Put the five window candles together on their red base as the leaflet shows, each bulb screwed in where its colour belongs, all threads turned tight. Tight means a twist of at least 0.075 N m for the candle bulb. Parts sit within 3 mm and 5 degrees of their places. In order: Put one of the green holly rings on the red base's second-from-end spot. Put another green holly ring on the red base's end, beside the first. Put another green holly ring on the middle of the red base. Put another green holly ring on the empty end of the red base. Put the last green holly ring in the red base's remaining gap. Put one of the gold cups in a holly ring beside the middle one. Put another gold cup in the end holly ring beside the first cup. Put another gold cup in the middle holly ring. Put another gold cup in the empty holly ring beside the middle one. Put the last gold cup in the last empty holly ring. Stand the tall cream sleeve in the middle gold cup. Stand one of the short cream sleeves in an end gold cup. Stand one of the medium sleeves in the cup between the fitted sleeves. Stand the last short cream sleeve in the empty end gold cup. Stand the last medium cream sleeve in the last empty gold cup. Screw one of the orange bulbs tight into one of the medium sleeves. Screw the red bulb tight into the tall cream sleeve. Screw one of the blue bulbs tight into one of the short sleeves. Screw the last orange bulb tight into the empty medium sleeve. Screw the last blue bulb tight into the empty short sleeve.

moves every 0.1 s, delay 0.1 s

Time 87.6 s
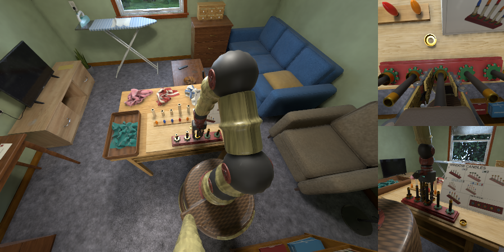C558 R516713355500600499599500512045e526550311

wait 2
R500489500
R500481501501500500507
R498479506501501500500
R495486512500503500500
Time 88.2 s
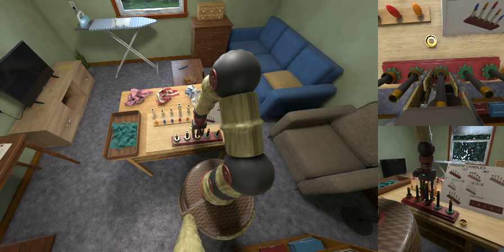C558 R516710355500600500599500512045e527548308

R491496523499504500500
R488503531499505500500
R487507537500507500500
R486507538501507500500
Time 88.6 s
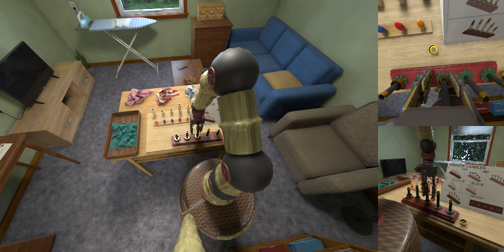C558 R512707364500600499600500507052e525549312

R488507533501506501500
R490507525501505501500
R494508516501504501500
R497509508501503500500
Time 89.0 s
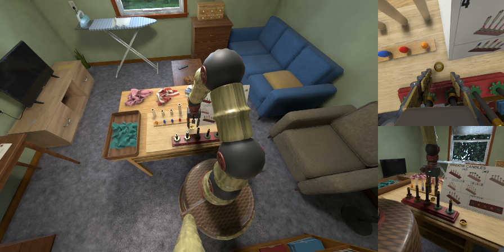C558 R507711377500600499600500498052e522554321

R500506502
hold
hold
hold
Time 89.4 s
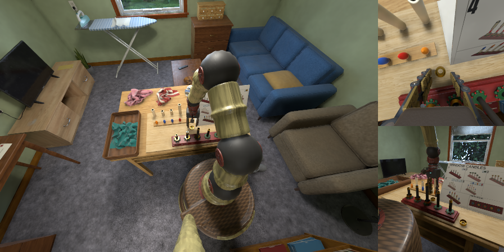C558 R506714379500600499600500496052e521557324

R500499499
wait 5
R500498499
hold
hold
hold
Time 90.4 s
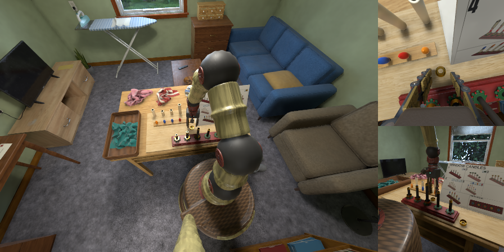C558 R506714379500600500600500496052e521557324

R501509499
R501519499
R501524498
R500519500
R500511498
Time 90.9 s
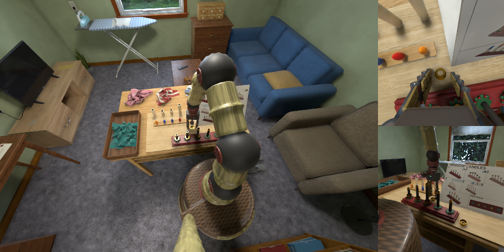C558 R506720379500600499600500496052e520561328

hold
hold
R501498499500501500472
hold
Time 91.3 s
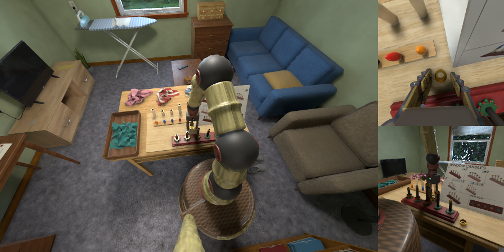C558 R506723379500600500600500496052e519563329

hold
hold
hold
hold
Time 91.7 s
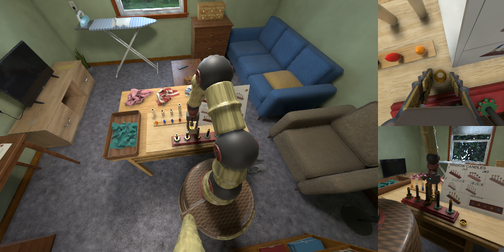C558 R506724379500600499600500495044e519563329

hold
hold
hold
hold
